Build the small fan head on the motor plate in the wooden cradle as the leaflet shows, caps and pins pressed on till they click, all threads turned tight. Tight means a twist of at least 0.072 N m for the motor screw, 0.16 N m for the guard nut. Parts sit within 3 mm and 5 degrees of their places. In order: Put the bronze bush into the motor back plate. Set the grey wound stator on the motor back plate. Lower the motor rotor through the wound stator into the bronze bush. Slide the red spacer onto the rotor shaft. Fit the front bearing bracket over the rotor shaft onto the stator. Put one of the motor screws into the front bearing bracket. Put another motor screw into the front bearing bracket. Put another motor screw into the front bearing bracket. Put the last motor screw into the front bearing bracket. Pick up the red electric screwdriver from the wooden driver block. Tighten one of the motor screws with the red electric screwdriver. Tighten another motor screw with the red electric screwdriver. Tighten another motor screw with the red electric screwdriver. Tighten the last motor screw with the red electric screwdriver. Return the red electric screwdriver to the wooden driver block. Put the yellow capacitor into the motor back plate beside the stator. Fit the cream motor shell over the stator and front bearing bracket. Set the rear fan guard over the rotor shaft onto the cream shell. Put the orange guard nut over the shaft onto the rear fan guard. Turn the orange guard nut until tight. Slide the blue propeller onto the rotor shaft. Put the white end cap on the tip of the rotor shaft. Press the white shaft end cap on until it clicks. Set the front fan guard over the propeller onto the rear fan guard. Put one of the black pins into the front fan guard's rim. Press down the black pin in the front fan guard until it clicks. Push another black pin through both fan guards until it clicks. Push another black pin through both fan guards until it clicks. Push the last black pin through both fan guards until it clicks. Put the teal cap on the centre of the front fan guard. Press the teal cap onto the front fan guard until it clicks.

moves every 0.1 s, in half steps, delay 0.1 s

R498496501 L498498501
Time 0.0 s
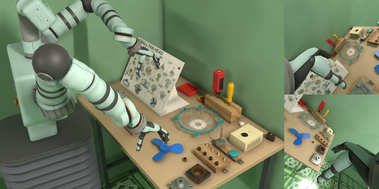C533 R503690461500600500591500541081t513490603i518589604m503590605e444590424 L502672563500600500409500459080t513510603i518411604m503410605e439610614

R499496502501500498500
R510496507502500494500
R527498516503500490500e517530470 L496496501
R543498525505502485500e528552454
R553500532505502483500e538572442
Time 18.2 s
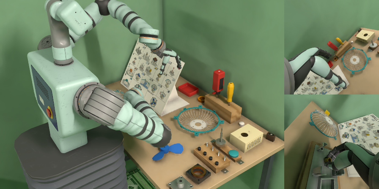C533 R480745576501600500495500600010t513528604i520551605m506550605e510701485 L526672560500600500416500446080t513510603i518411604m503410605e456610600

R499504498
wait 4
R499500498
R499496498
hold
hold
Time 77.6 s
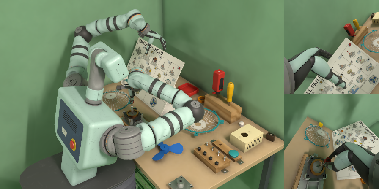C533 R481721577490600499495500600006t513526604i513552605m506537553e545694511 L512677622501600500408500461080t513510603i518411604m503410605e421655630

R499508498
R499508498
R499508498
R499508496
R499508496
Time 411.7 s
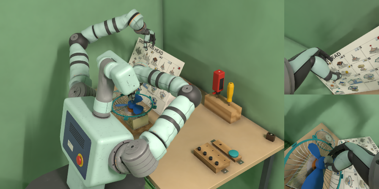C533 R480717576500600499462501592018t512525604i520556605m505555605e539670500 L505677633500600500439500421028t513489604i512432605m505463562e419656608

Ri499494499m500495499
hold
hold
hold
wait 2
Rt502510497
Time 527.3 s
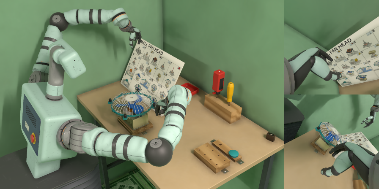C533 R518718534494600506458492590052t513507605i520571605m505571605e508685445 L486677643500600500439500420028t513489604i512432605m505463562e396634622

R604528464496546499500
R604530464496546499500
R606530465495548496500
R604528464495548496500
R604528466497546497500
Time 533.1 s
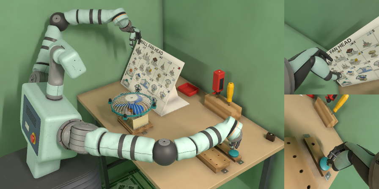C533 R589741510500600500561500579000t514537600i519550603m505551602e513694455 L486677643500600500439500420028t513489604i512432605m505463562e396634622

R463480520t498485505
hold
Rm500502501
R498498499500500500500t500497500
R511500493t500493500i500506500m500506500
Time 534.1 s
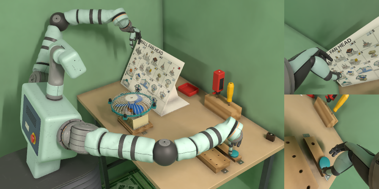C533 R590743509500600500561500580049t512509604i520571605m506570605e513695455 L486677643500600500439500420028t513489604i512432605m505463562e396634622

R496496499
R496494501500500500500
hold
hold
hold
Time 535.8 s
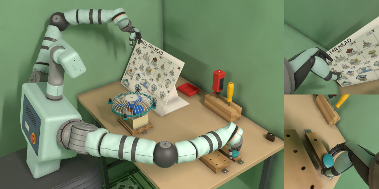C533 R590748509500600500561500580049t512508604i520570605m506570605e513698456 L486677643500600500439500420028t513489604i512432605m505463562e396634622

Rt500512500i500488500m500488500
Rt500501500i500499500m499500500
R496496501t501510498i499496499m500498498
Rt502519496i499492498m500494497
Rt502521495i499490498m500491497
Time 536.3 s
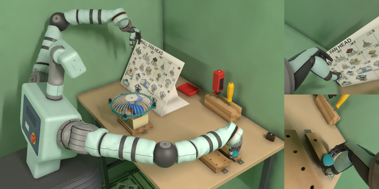C533 R590748509500600500561500579036t513515604i520564605m505564605e513698456 L486677643500600500439500420028t513489604i512432605m505463562e396634622

Rt502522494i499487497m500489497
hold
Rt501521495
hold
hold
R496484501
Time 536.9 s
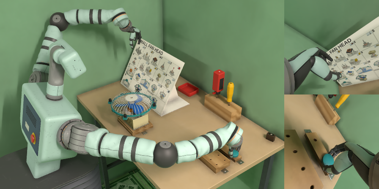C533 R590748509500600500561500579035t513516604i521564605m505563605e513698456 L486677643500600500439500420028t513489604i512432605m505463562e396634622

R496472501
R493466502
R488466505
R470468516
R450472529
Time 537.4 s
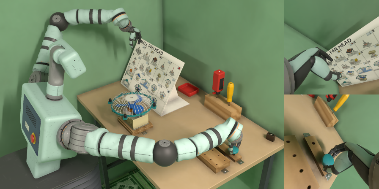C533 R590743510500600500561500580034t512516604i521563605m506563605e513695455 L486677643500600500439500420028t513489604i512432605m505463562e396634622

R427468543
R409462553e488464476
R404458557e489464482
R401458559e492468491
R401458560e496478499
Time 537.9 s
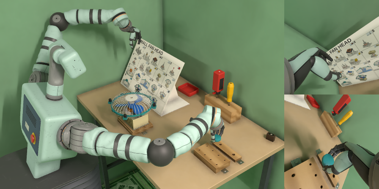C533 R570734521501600500561500579034t512516604i521563605m506563605e509686446 L486677643500600500439500420028t513489604i512432605m505463562e396634622

R403458559e500482506
R403458559e504480516
R401458559
R401458559
R401460559
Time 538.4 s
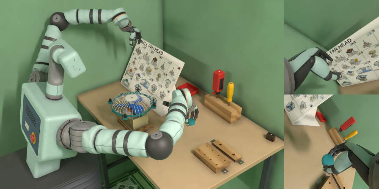C533 R544723537501600500561500579034t512516604i521563605m506563605e508680447 L486677643500600500439500420028t513489604i512432605m505463562e396634622

R403460559t503522495
R403460559
R404460557
R402460557
R401468559
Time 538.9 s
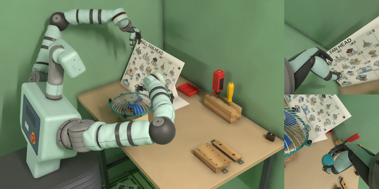C533 R515712555500600500561500579034t513516604i521563605m506563605e512672465 L486677643500600500439500420028t513489604i512432605m505463562e396634622

R401476560
R399484560
R401492559
R414498550
R432502538
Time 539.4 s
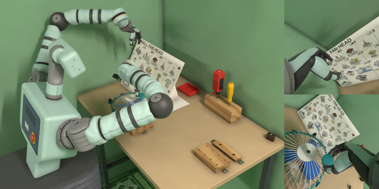C533 R491708570500600500561500579034t513516605i521563605m506563605e510664485 L486677643500600500439500420028t513489604i512432605m505463562e396634622

R456510522
R478518510
R491512502
hold
hold
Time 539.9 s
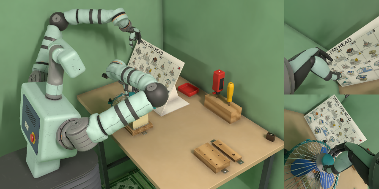C533 R480712577500600500561500579034t513516605i521563605m506563605e508663496 L486677643500600500439500420028t513489604i512432605m505463562e396634622

hold
hold
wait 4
R501498498
R501498496
hold
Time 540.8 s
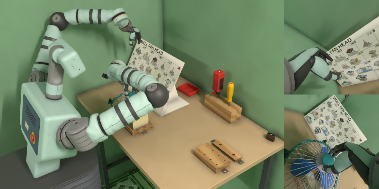C533 R480712576500600500561500580034t513516605i521563605m506563605e508663495 L486677643500600500439500420028t513489604i512432605m505463562e396634622

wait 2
R498498499
R500502500499500502500
R500504500
R498504499
hold
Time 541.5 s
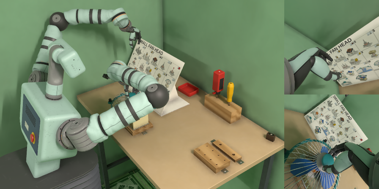C533 R481713577499600500561501579034t513516605i521563605m506563605e508664496 L486677643500600500439500420028t513489604i512432605m505463562e396634622

R499500498
R499500498
hold
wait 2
R499500498
R499504498
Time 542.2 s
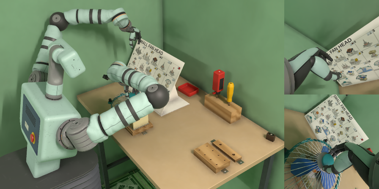C533 R481714577499600500561501580034t513516605i521563605m506563605e509664496 L486677643500600500439500420028t513489604i512432605m505463562e396634622

R499504498
R499502498
R499504498
R499506498
hold
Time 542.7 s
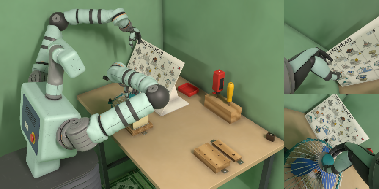C533 R480714577499600500561501579034t513516605i521563605m506563605e509665496 L486677643500600500439500420028t513489604i512432605m505463562e396634622

R499508498
hold
Rt502522494i497488498m500491498
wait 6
R501500498t503529491i498484496m500487497
Rt502523494i498487498m500490498
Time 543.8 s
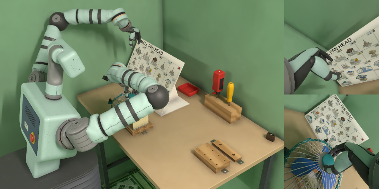C533 R480714577499600500560500580034t513516604i520563605m505563605e509665496 L486677643500600500439500420028t513489604i512432605m505463562e396634622

Rt501508499i499496500m500496500
Rt500499500i500501500m500501500
R499502498t500499500i500502500m500502500
Rt500499500i500502500m500503500
Rt500498500i500503500m500503500
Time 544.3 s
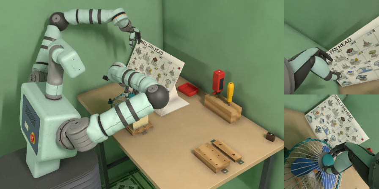C533 R480714577499600500561500580038t513513605i520564605m505564605e509665496 L486677643500600500439500420028t513489604i512432605m505463562e396634622

Rt500494500i500506500m500506500
Ri500507500m500507500
Rt500497500i499508500m500507500
Ri499504500m500506501
Ri500499500
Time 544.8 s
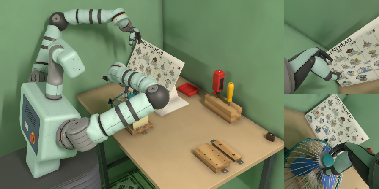C533 R480714577499600500561500580049t513508605i520571605m505569604e509665496 L486677643500600500439500420028t513489604i512432605m505463562e396634622

hold
hold
hold
R498490499
R498482499m500502501
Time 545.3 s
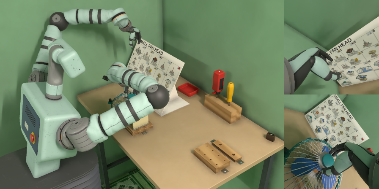C533 R480714577499600500561501580050t513508605i520570605m505573605e509664496 L486677643500600500439500420028t513489604i512432605m505463562e396634622

R499478498m500498500
R497478497m500496500
R497486497501500498500
hold
hold
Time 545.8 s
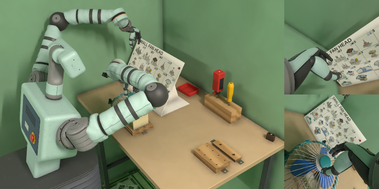C533 R480710577500600500561500579049t513508605i520570605m505570606e508662495 L486677643500600500439500420028t513489604i512432605m505463562e396634622

Rt500503500i500497500m500497500
Rt500508500i500491500m500492500
Rt500512500i500488500m500487500
Rt500511500i500489500m500489500
Rt500504500i500495500
Rt500504500i500497500
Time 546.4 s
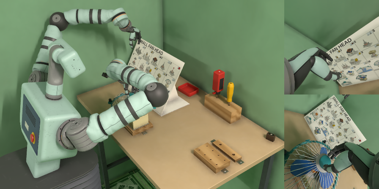C533 R480710577500600500561500579025t513520605i520558605m505557606e508662495 L486677643500600500439500420028t513489604i512432605m505463562e396634622

Rt500502499i500498500m500497499
Rt501510498i499494499m500495498
Rt500502500i500499500m500499500
Rm500502500
hold
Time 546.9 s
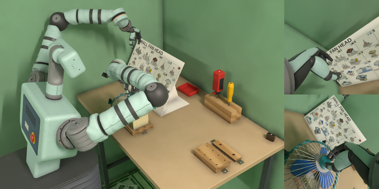C533 R480710577500600500561500579016t513525604i520554605m505553605e508662495 L486677643500600500439500420028t513489604i512432605m505463562e396634622

hold
R498500499
R498506499
R499510498
R499510498
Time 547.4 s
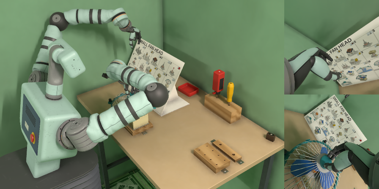C533 R480712577500600500561500580019t513523605i520555605m505556605e508663496 L486677643500600500439500420028t513489604i512432605m505463562e396634622

R499512498i500501500
hold
R499510498498500501500
Rt500499500m500500501
R499512498
Ri500501501
R499510496
hold
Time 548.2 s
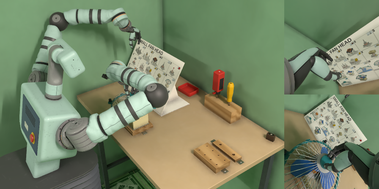C533 R480712577500600501561499580020t513523604i520555605m505555605e508663496 L486677643500600500439500420028t513489604i512432605m505463562e396634622

hold
Ri500502501m501500501
hold
R499512498
Rm500501501
hold
Ri500503501
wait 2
R504482493m500502501
R509466484t500498500i500506501m500505501
R522456467500504500500t500492500i500509500m500509500
R534450448500506500500t500487500i500512499m500513499
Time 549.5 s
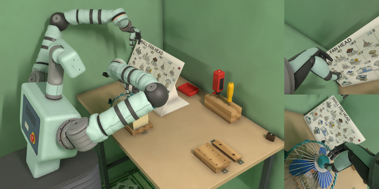C533 R482708575500600500561500579024t513522604i520559606m505558606e508660491 L486677643500600500439500420028t513489604i512432605m505463562e396634622

R548446429500508500500t500483500i500515499m500515499
R559442419500510500500m500512500
R565442415498510499500t500492500m500507500
R565444415498508499500
R564444417498510499500
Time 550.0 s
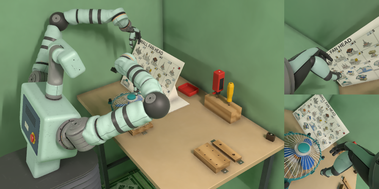C533 R497693555500600500567500574058t513504605i520575605m506575605e506658464 L486677643500600500439500420028t513489604i512432605m505463562e396634622

R564442417498510499500
R561444420498510499500
R555450427500508500500
R539462445500506500500
R525476466498504499500
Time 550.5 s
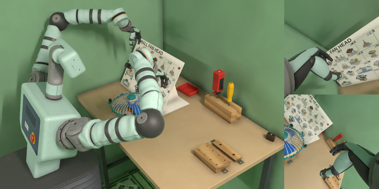C533 R512680535500600501572500569060t513503605i520575605m506576605e501660448 L486677643500600500439500420028t513489604i512432605m505463562e396634622

R511486484
hold
hold
hold
hold
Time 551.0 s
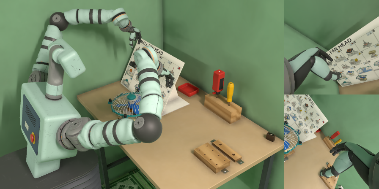C533 R516677530500600500574500568060t513503605i520575605m506576605e500660445 L486677643500600500439500420028t513489604i512432605m505463562e396634622

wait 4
R498496501
hold
R496498501
hold
hold
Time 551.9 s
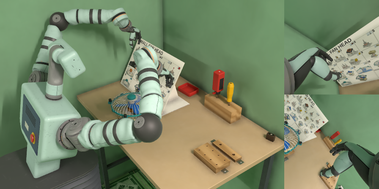C533 R516677531500600500574500568060t513503605i520575605m506576605e500660445 L486677643500600500439500420028t513489604i512432605m505463562e396634622

R498496499
hold
hold
hold
hold
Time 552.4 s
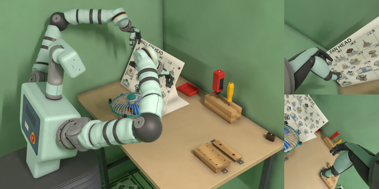C533 R516677531500600500574500568060t513503605i520575605m506576605e500660445 L486677643500600500439500420028t513489604i512432605m505463562e396634622

hold
hold
hold
hold
hold
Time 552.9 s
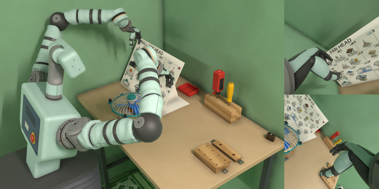C533 R516677531500600500574500568060t513503605i520575605m506576605e500660445 L486677643500600500439500420028t513489604i512432605m505463562e396634622

done
